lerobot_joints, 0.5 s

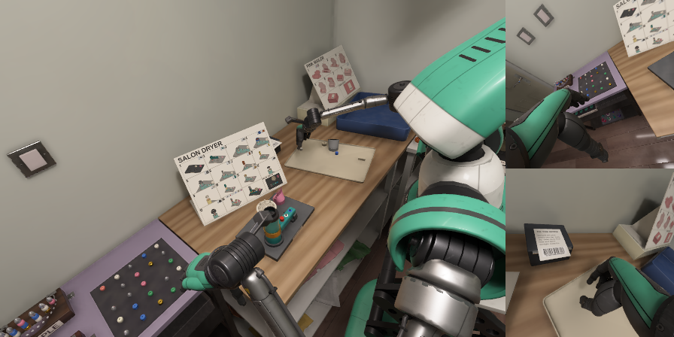R joints 100 62 -100 90 51 -68 102, 632 -400 96, 18 12 -98, 53 -85 -1, 14, tips 15 26 124, 15 67 126, 6 44 74, -10 40 66, -22 40 59. L joints 22 61 29 118 67 -101 12, 446 429 278, 0 0 -100, -100 0 0, 96, tips 15 12 123, 21 -106 124, 4 -106 125, -13 -107 122, -28 -104 102. Torso joints 185. Base. Camera 164 602 799, 49 -64 -59, -84 -52 -15
{"right_j1.pos": 100.3, "right_j2.pos": 62.1, "right_j3.pos": -100.4, "right_j4.pos": 89.6, "right_j5.pos": 50.7, "right_j6.pos": -68.1, "right_j7.pos": 101.5, "right_grip.pos": 15, "right_thumb_x.pos": 15.3, "right_thumb_y.pos": 26.1, "right_thumb_z.pos": 124.4, "right_index_x.pos": 15.0, "right_index_y.pos": 67.2, "right_index_z.pos": 125.6, "right_middle_x.pos": 6.2, "right_middle_y.pos": 43.7, "right_middle_z.pos": 74.1, "right_ring_x.pos": -9.7, "right_ring_y.pos": 40.1, "right_ring_z.pos": 65.8, "right_little_x.pos": -21.7, "right_little_y.pos": 39.6, "right_little_z.pos": 59.2, "left_j1.pos": 21.8, "left_j2.pos": 61.3, "left_j3.pos": 29.4, "left_j4.pos": 117.9, "left_j5.pos": 67.1, "left_j6.pos": -101.3, "left_j7.pos": 11.9, "left_grip.pos": 100, "left_thumb_x.pos": 15.0, "left_thumb_y.pos": 12.0, "left_thumb_z.pos": 123.1, "left_index_x.pos": 21.1, "left_index_y.pos": -105.6, "left_index_z.pos": 124.2, "left_middle_x.pos": 4.0, "left_middle_y.pos": -106.2, "left_middle_z.pos": 125.3, "left_ring_x.pos": -12.6, "left_ring_y.pos": -106.9, "left_ring_z.pos": 121.5, "left_little_x.pos": -28.2, "left_little_y.pos": -104.4, "left_little_z.pos": 102.2, "t1.pos": 185.3, "forward.pos": 0.0, "left.pos": 0.0, "turn_left.pos": 0.0}

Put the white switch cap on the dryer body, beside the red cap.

{"right_j1.pos": 95.7, "right_j2.pos": 58.7, "right_j3.pos": -101.3, "right_j4.pos": 71.8, "right_j5.pos": 51.9, "right_j6.pos": -59.3, "right_j7.pos": 102.2, "right_grip.pos": 15, "right_thumb_x.pos": 15.5, "right_thumb_y.pos": 26.1, "right_thumb_z.pos": 124.4, "right_index_x.pos": 14.8, "right_index_y.pos": 66.9, "right_index_z.pos": 125.5, "right_middle_x.pos": 6.1, "right_middle_y.pos": 43.9, "right_middle_z.pos": 74.4, "right_ring_x.pos": -9.6, "right_ring_y.pos": 40.1, "right_ring_z.pos": 65.5, "right_little_x.pos": -21.5, "right_little_y.pos": 39.6, "right_little_z.pos": 59.2, "left_j1.pos": 21.7, "left_j2.pos": 61.3, "left_j3.pos": 29.4, "left_j4.pos": 117.9, "left_j5.pos": 67.1, "left_j6.pos": -101.3, "left_j7.pos": 11.9, "left_grip.pos": 100, "left_thumb_x.pos": 15.0, "left_thumb_y.pos": 12.0, "left_thumb_z.pos": 123.1, "left_index_x.pos": 21.1, "left_index_y.pos": -105.7, "left_index_z.pos": 124.2, "left_middle_x.pos": 4.0, "left_middle_y.pos": -106.2, "left_middle_z.pos": 125.3, "left_ring_x.pos": -12.6, "left_ring_y.pos": -106.9, "left_ring_z.pos": 121.5, "left_little_x.pos": -28.2, "left_little_y.pos": -104.4, "left_little_z.pos": 102.2, "t1.pos": 185.5, "forward.pos": 0.0, "left.pos": 0.1, "turn_left.pos": 0.0}
